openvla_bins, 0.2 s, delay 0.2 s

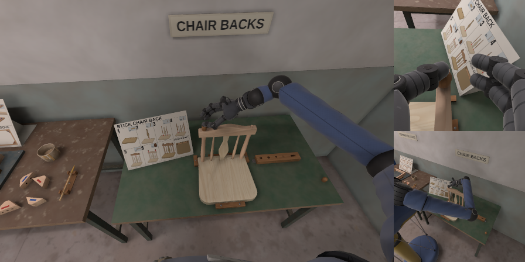R 42 -55 885, -81 34 48, 4 -79 61, 29, tips 0 -26 175, 15 26 178, -15 27 178. Base. Camera 999, 0 -66 -75

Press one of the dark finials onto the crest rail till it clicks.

128 125 125 128 128 128 56 128 127 129 128 128 128 128 128 128 128 128 128
